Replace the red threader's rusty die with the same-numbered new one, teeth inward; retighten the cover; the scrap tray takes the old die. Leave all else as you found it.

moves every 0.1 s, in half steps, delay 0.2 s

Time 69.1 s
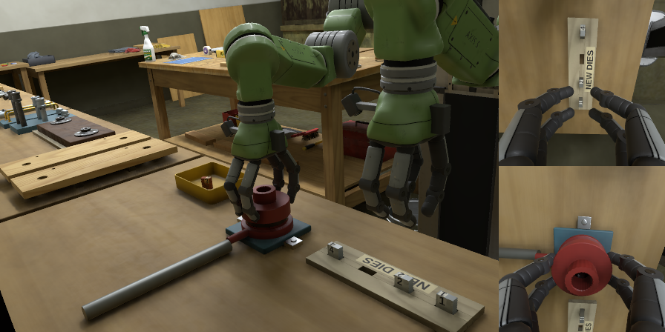C520 R500583430500600500580500560070t519457646i518543646m482543646r482457646e543532494 L544566378500600501578500562023t518519646i518480646m482481647r482519647e597531427

R501498503499620502500
R501498503499620502500
R501498503499620502500
R501498503499620502500
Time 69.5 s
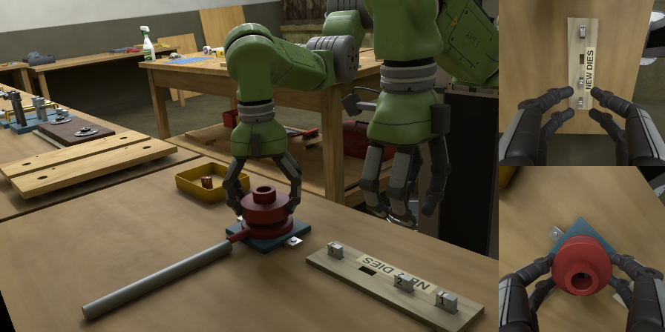C520 R500583430500600500597500476070t519457646i518543646m482543646r482457646e542534493 L544566378500600501578500562023t518519646i518480646m482481647r482519647e597531427

R501498503500620500500i500441475m500442476
R501498503500620500500
R501498503499618502500
R504498502499620502500
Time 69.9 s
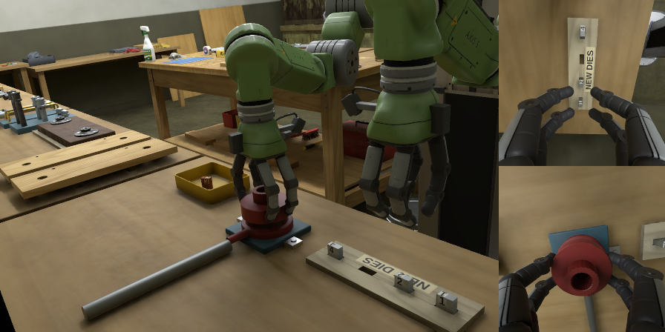C520 R500584430500600500541500409070t519457646i518543646m482543646r482457646e542536493 L544566378500600501578500562023t518519646i518480646m482481647r482519647e597531427

R502498501500620500500
R502498501500618500500
R502498501500616500500
R502498501500598500500t500526495i500461490m500462490r500538490
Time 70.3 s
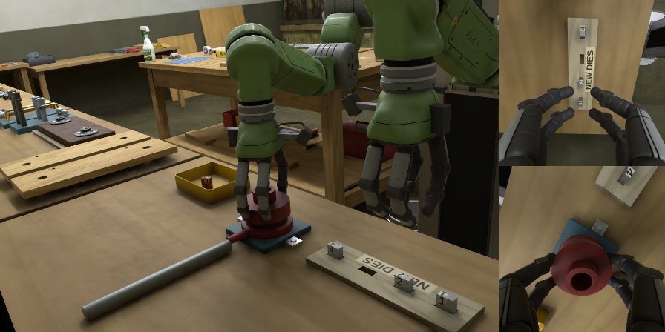C520 R500584430499600500465500406070t519457646i518543646m482543646r482457646e542538493 L544566378500600501578500562023t518519646i518480646m482481647r482519647e597531427

R502498501500556500500t500505500i500493500m500493500r500507500
R502498501500520500500t500499500i500501500m500501500r500499500
Rt500499500i500501500m500501500r500499500
Rt500499500i500501500m500501500r500499500
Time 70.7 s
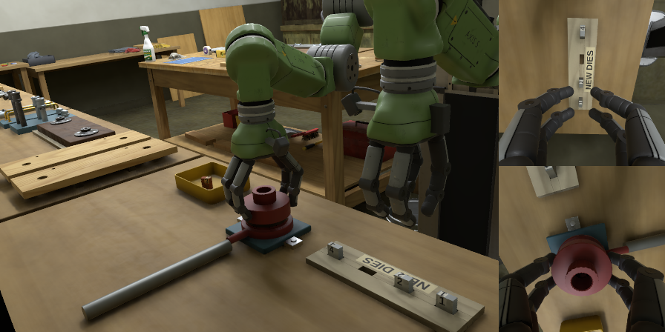C520 R500584430499600500409500458071t519456646i518544646m482543646r482456646e542539493 L544566378500600501578500562023t518519646i518480646m482481647r482519647e597531427

Rt500498500i500501500m500501500r500499500
Rt500494500i500506500m500506500r500494500
R501498503500494500500t499494500i500506500m500506500r500494500
R501498503500454500500t499497500i500504500
R501498503500410500500i500501500m500501500r500499500
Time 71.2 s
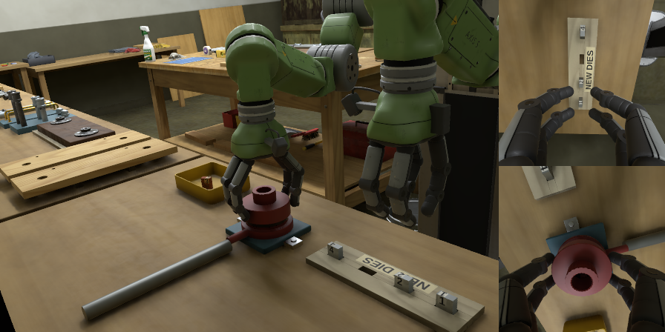C520 R500584429499600500408500460079t519452646i518547646m482547647r482453647e542538492 L544566378500600501578500562023t518519646i518480646m482481647r482519647e597531427

R501498503500386500500
R503500504500380500500r500501500
R501500503500380500500
R501498503500380500500
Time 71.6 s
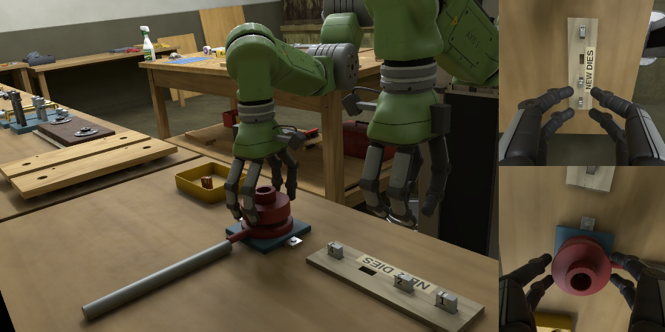C520 R500583429499600500444500417086t518449646i518551647m482551647r482449647e542538493 L544566378500600501578500562023t518519646i518480646m482481647r482519647e597531426

R501498503500382500500
R501498503500380500500
R501500503502380501500
R501498503502380501500
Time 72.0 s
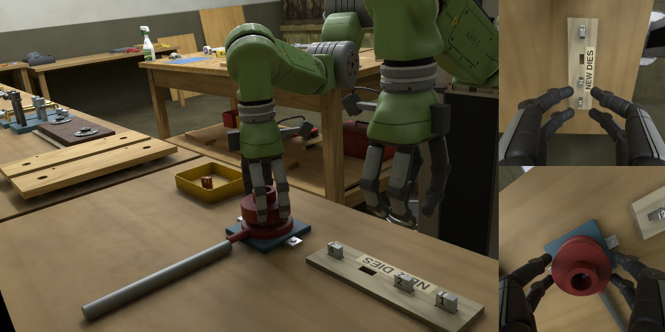C520 R500584430500600500519500402086t518449646i518551647m482551647r482449647e542537493 L544566378500600501578500562023t518519646i518480646m482481647r482519647e597531426

R501498503500380500500
R501498503500380500500
R501498503500380500500
R501498503500380500500
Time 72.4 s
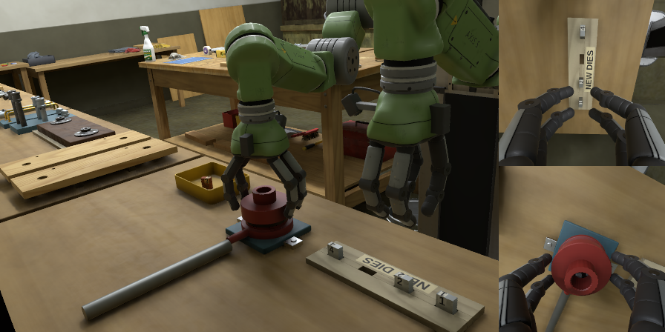C520 R500584430500600500593500463086t518449646i518551647m482551647r482449647e542535493 L544566378500600501578500562023t518519646i518480646m482481647r482519647e597531427

R501500503500380500500
R502498501500382500500
R501498503500380500500
R499498502499380502500
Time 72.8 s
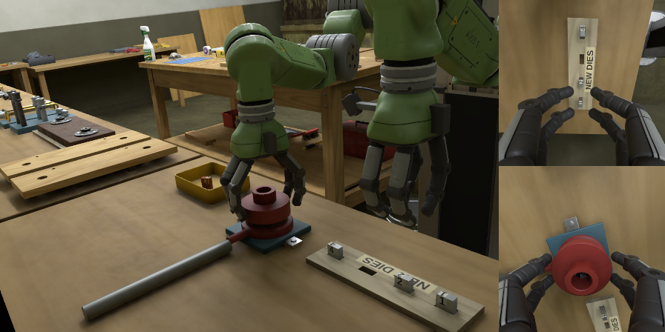C520 R500584430500600500587500549086t518449646i518551647m482551647r482449647e542533494 L544566378500600501578500562023t518519646i518480646m482481647r482519647e597531427

R501498503500380500500
R501498503500380500500
R501498503500380500500
R501500503500386500500t500502500i500498500m500498500r500502500
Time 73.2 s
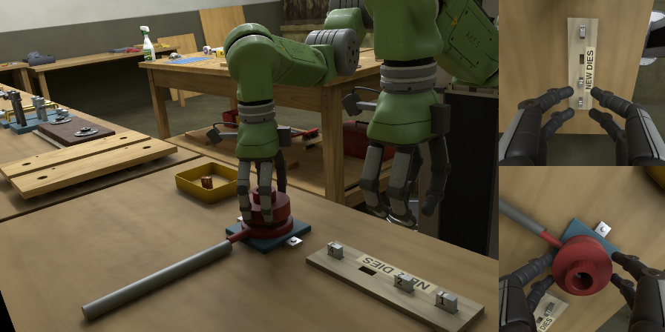C520 R500584430500600500516500599086t518449646i518551647m482551647r482449647e543531494 L544566378500600501578500562023t518519646i518480646m482481647r482519647e597531427

R502500501500426500500t500508500i500492500m500492500r500508500
R501498503500470500500t500512500i500488500m500488500r500512500
Ri500489500m500489500r500511500
R501498503t500506500i500486499m500486499r500513499
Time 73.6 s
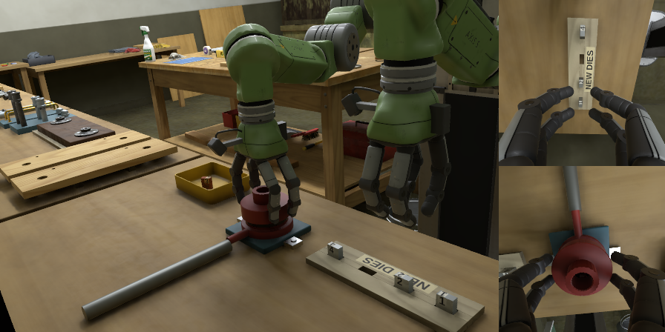C520 R500584430500600500444500583081t518452646i518549647m482549647r482451647e543528494 L544566378500600501578500562023t518519646i518480646m482481647r482519647e597531426

Rt500524497i500462492m500462492r500537492
Rt500540489i500442478m500442478r500557478
Rt500543486i500440474m500440474r500560474
R502498501499506502500
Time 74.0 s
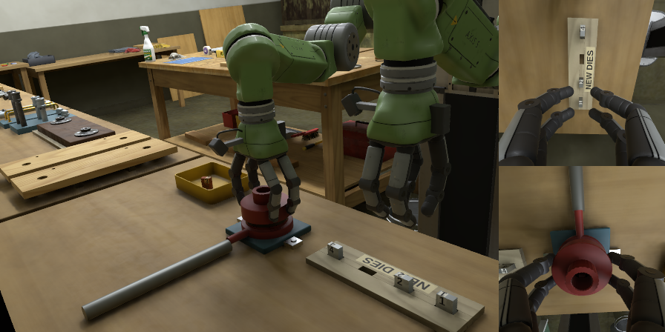C520 R500584430500600500441500581072t518456647i518544647m482543647r482456647e543528494 L544566378500600501578500562023t518519646i518480646m482481647r482519647e597531427

R502498501499542502500
R501498503500582500500t499541487
R501498503498604499500i500440474
R501498503498610499500
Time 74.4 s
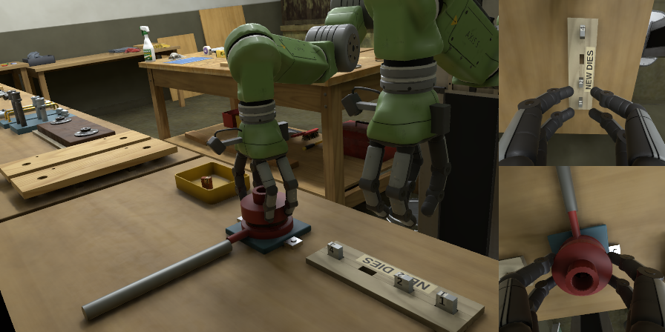C520 R500584430499600500460499592070t519457646i518543647m482543647r482457646e543529494 L544566378500600501578500562023t518519646i518480646m482481647r482519647e597531427

R501498503500610500500
R501498503500608500500
R501498503497610501500
R501498503497610501500
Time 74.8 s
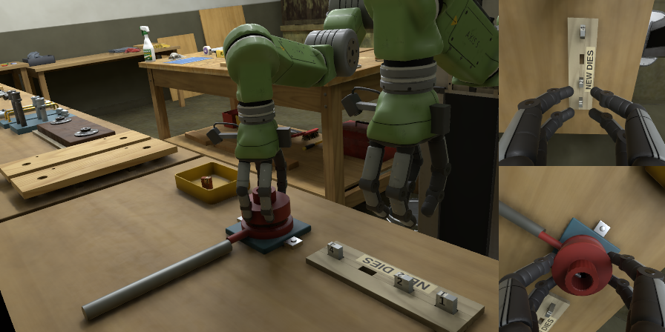C520 R500584430500600501529499596070t519457646i518543647m482543647r482457646e542531494 L544566378500600501578500562023t518519646i518480646m482481647r482519647e597531427

R501498503500608500500
R501498503500610500500
R501498503499610502500
R501498503499608502500
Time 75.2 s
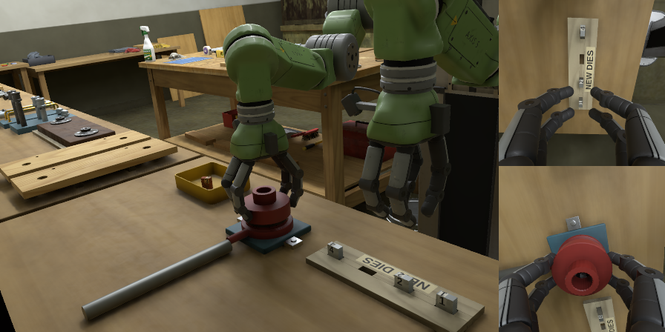C520 R500584429500600500590500545070t519457646i518543646m482543647r482457646e542533493 L544566378500600501578500562023t518519646i518480646m482481647r482519647e597531427

R503498504499608502500
R503498504499610502500
R501498503500610500500
R503498504500610500500
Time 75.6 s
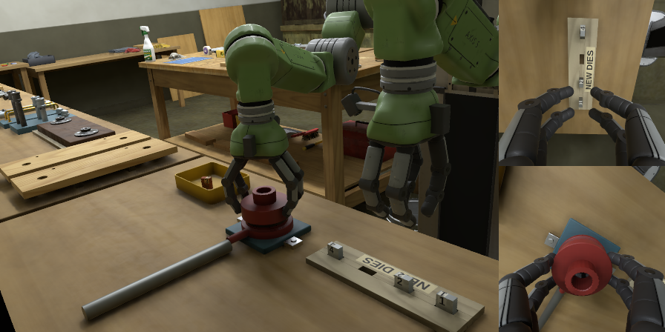C520 R500584430500600500590500456070t519457646i518543646m482543647r482457646e542535493 L544566378500600501578500562023t518519646i518480646m482481647r482519647e597531427

R504498502499608502500
R504498502499608502500
R502498501500604500500
R502498501500596500500
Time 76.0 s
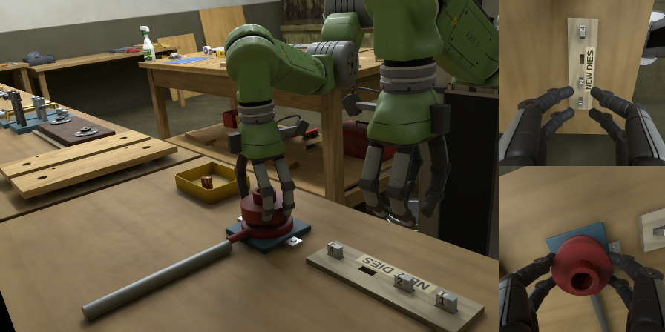C520 R500584430500600500539500408070t519457646i518543646m482543647r482457646e542537493 L544566378500600501578500562023t518519646i518480646m482481647r482519647e598531427

R502498501500584500500
R502498501500574500500
R502496501500564500500
R502496501500554500500
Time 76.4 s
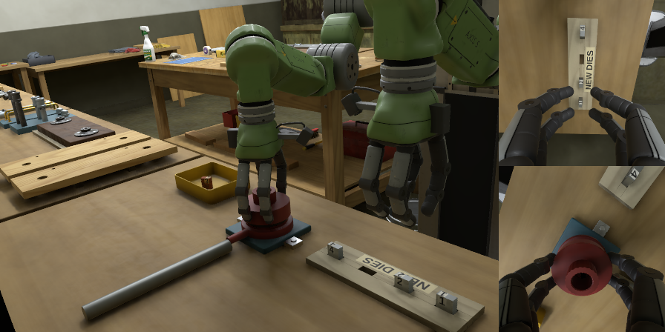C520 R500584430500600500469500405070t519457646i518543646m482543647r482457646e542538493 L544566378500600501578500562023t518519646i518480646m482481647r482519647e597531427

R502496501500534500500
hold
R502496501500510500500
hold
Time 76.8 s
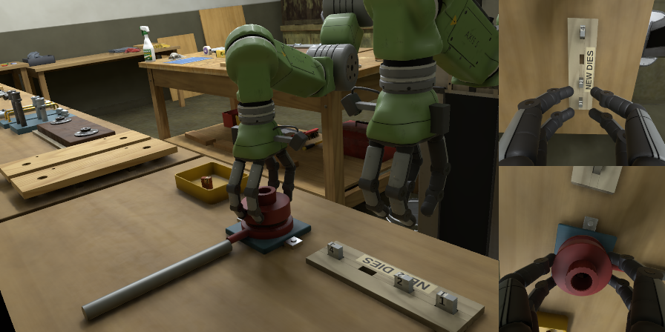C520 R500584430500600500439500420070t518457646i518543647m482543647r482457646e542538493 L544566378500600501578500562023t518519646i518480646m482481647r482519647e597531427

Rt500534491i501450483m501450483r501550483
Rt500513498i500479497m500479497r500521497
Rt500499500i500500501m500500501r500500501
Rt500499500i500501500m500501500r500499500
Rt500499500i500502500m500501500r500499500
Rt500499500i500502500m500501500r500499500
Rt500496500i500504500m500504500r500497500
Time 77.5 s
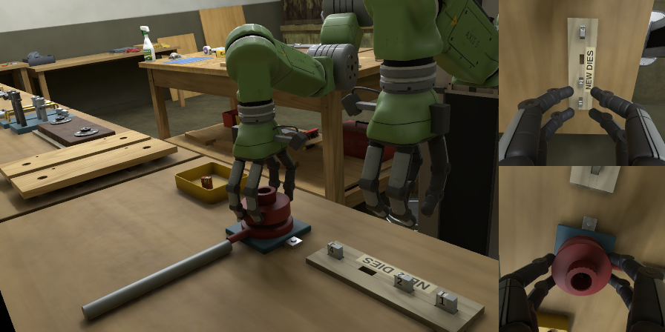C520 R500584429500600500438500421073t518455646i518544647m482545647r482455647e542538493 L544566378500600501578500562023t518519646i518480646m482481647r482519647e597531427

Rt500492501i500507500m500508500r500493500
Rt500494501i500505500m500506500
Rt500497500r500496499
R501496503i500502500r500499500
